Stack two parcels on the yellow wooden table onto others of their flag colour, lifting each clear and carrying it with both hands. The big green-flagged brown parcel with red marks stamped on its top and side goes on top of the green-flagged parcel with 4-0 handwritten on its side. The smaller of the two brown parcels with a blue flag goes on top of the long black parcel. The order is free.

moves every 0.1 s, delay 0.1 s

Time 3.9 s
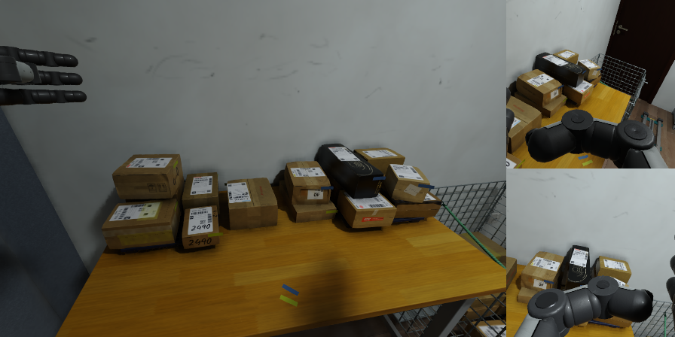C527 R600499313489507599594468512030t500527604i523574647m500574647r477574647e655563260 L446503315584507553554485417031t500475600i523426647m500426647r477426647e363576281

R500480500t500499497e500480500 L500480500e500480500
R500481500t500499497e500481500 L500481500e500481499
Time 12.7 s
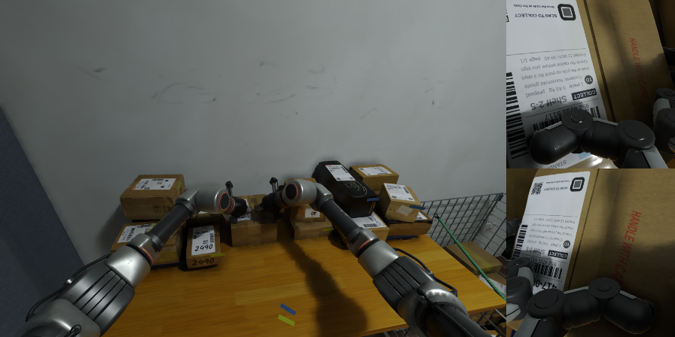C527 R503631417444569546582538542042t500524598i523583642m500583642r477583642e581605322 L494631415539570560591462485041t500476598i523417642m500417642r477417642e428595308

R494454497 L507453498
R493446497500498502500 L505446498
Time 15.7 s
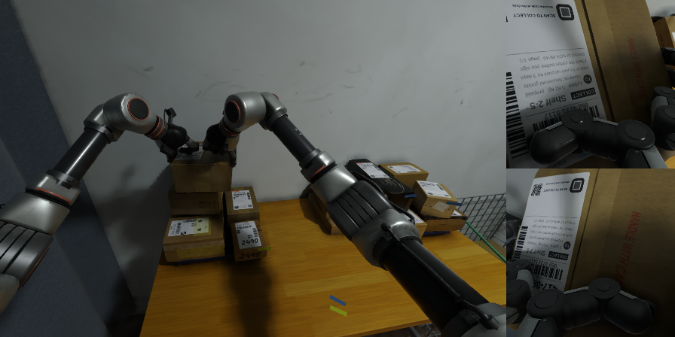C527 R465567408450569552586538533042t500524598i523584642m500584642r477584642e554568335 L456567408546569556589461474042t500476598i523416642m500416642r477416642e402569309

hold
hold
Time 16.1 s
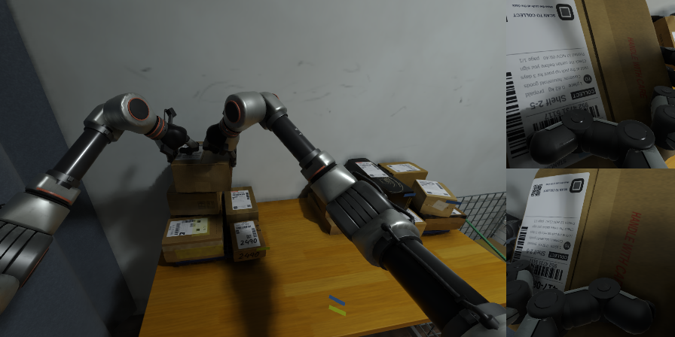C527 R465567408449569552586538533042t500524598i523584642m500584642r477584642e552568335 L456567408546569556589462474042t500476598i523416642m500416642r477416642e400569308

hold
hold
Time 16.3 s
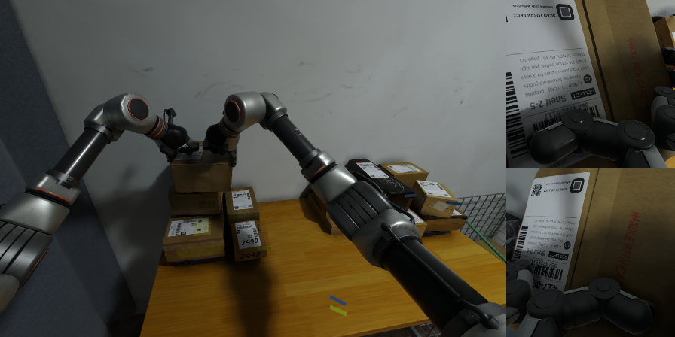C527 R465567408450569552586538533042t500524598i523584642m500584642r477584642e553568335 L456567408546569556589461474042t500476598i523416642m500416642r477416642e401569309

hold
hold
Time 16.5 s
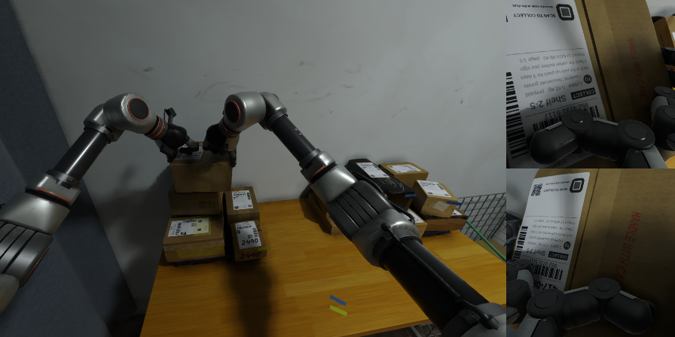C527 R465567408450569552586538533042t500524598i523584642m500584642r477584642e552568335 L456567408546569556589462474042t500476598i523416642m500416642r477416642e400569309

R489499501 L500498502
R483500505 L494499507
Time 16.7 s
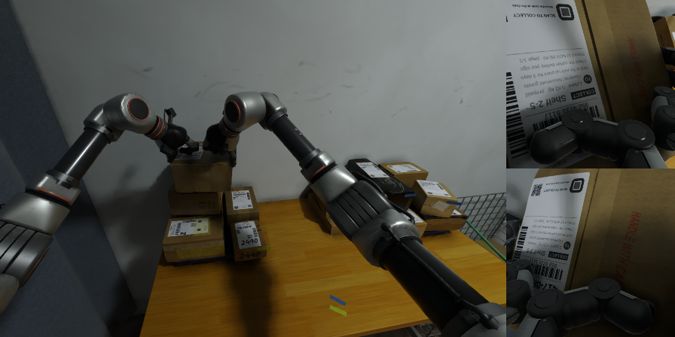C527 R465567409450569552586538533042t500524598i523584642m500584642r477584642e551568335 L455567408546569556589462474042t500476598i523416642m500416642r477416642e400569309

R476501510 L488501512
R472502514 L483503515
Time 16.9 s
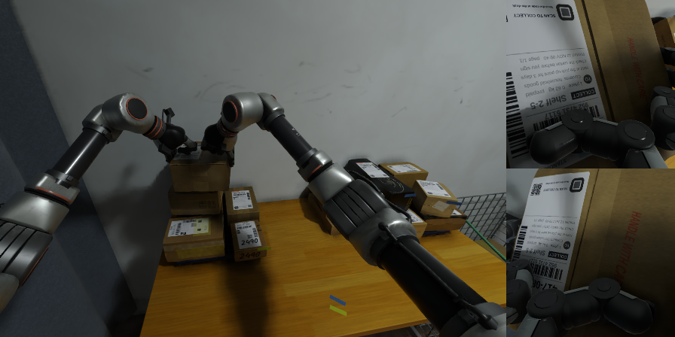C527 R463568410449569551586538533042t500524598i523584642m500584642r477584642e550567335 L453568409546569556589462474042t500476598i523416642m500416642r477416642e400568309

R473506512 L485506514
R478510508 L490510510
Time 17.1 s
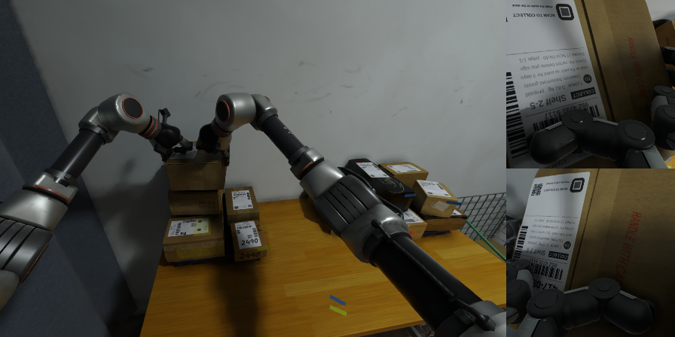C527 R457569414449569551586538533042t500524598i523584642m500584642r477584642e541562333 L447569414546569556589461474042t500476598i523416642m500416642r477416642e401567309

R486511504501499502500 L497510505
R491510501 L503509502
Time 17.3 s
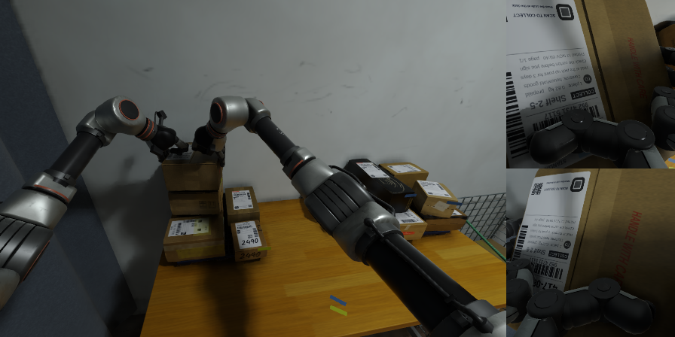C527 R454572416449570551586538533042t500524598i523584642m500584642r477584642e539562332 L444572416546569556589461474042t500476598i523416642m500416642r477416642e401567309

R493507499 L505507501
R494505498 L506505500
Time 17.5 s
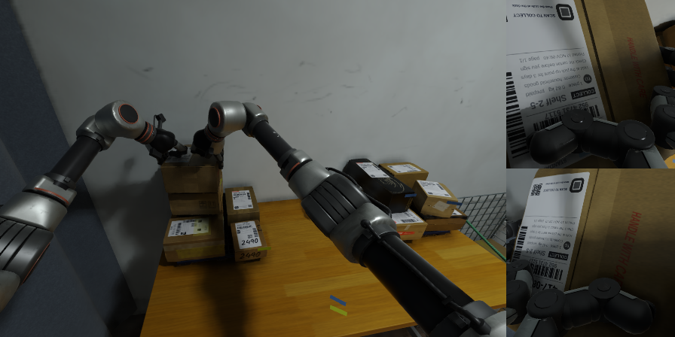C527 R453575417449569551586539533042t500524598i523584642m500584642r477584642e539563332 L444575416546569556589462474042t500476598i523416642m500416642r477416642e401569309

R494502497 L506503499
R495500497 L505501498
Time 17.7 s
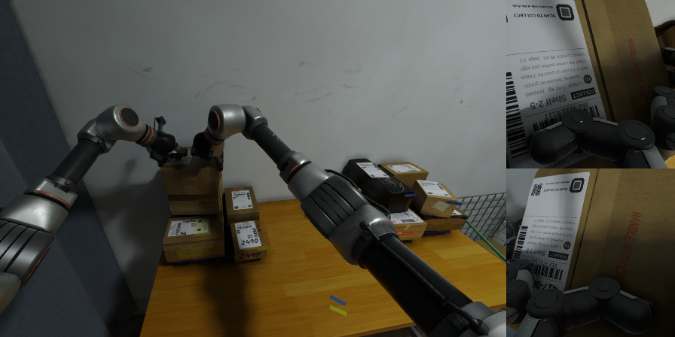C527 R453576417450569552586539533042t500524598i523584642m500584642r477584642e539564332 L444576416546569556589462474042t500476598i523416642m500416642r477416642e401569309

R498499497 L503499498
R502499497 L499498498
